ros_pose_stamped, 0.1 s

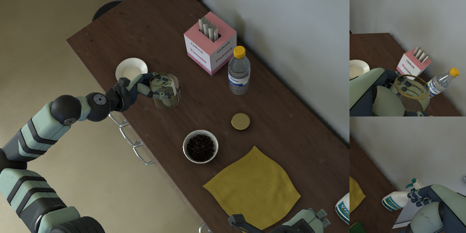R 448 -33 326, 0 0 -100, 100 0 0, 81, tips 13 -10 103, 18 89 104, 3 90 105, -11 90 102. L 450 441 231, 73 -56 -39, -42 -81 40, 53, tips 14 -7 104, 18 -73 105, 4 -74 105, -10 -76 102. Camera 274 -55 1196, 14 39 -91, 80 -59 -13
right_pose: {position: {x: 0.4476, y: -0.0335, z: 0.3258}, orientation: {x: -0.707, y: -0.707, z: 0.001, w: 0.000}}
right_gripper: {position: 0.0806}
right_thumb: {thumb_x: 0.0125, thumb_y: -0.0103, thumb_z: 0.1033}
right_index: {index_x: 0.0178, index_y: 0.0890, index_z: 0.1043}
right_middle: {middle_x: 0.0033, middle_y: 0.0896, middle_z: 0.1053}
right_ring: {ring_x: -0.0106, ring_y: 0.0899, ring_z: 0.1022}
left_pose: {position: {x: 0.4500, y: 0.4413, z: 0.2311}, orientation: {x: 0.828, y: -0.085, z: 0.471, w: 0.292}}
left_gripper: {position: 0.0535}
left_thumb: {thumb_x: 0.0138, thumb_y: -0.0072, thumb_z: 0.1040}
left_index: {index_x: 0.0180, index_y: -0.0725, index_z: 0.1051}
left_middle: {middle_x: 0.0041, middle_y: -0.0740, middle_z: 0.1054}
left_ring: {ring_x: -0.0103, ring_y: -0.0762, ring_z: 0.1020}

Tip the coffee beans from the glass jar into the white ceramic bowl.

right_pose: {position: {x: 0.4475, y: -0.0333, z: 0.3259}, orientation: {x: -0.707, y: -0.707, z: 0.001, w: 0.000}}
left_pose: {position: {x: 0.4484, y: 0.4598, z: 0.2326}, orientation: {x: 0.831, y: -0.133, z: 0.486, w: 0.237}}
left_gripper: {position: 0.0387}
left_thumb: {thumb_x: 0.0170, thumb_y: -0.0540, thumb_z: 0.0873}
left_index: {index_x: 0.0171, index_y: -0.0426, index_z: 0.0991}
left_middle: {middle_x: 0.0041, middle_y: -0.0561, middle_z: 0.1022}
left_ring: {ring_x: -0.0099, ring_y: -0.0690, ring_z: 0.1020}
